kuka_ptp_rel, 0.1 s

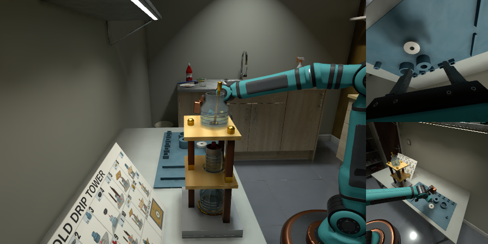R joints 18 -1 107 11 46 -21, 719 -179 137, 50 -2 -87, 4 100 0, 78. Camera 586 912 562, 20 -92 -33, -98 -21 -2

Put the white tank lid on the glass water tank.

PTP_REL {A1 0.75, A2 0.80, A3 0.89, A4 0.93, A5 -1.49, A6 -1.59}
